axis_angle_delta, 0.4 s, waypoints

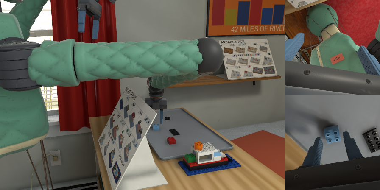R 733 -33 849, 0 0 -100, 77 -64 0, 42. L 366 -89 1310, -21 -15 -97, -72 -65 26, 110. Base. Camera -42 -1020 1336, 55 79 -27, 82 -58 -2

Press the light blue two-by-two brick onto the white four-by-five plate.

right position: -0.2 -0.2 -1.6
left position: -0.2 -0.2 0.0; rotation: 0.54 -0.78 -0.30 0.1
base: 0.0 -0.1 0.0
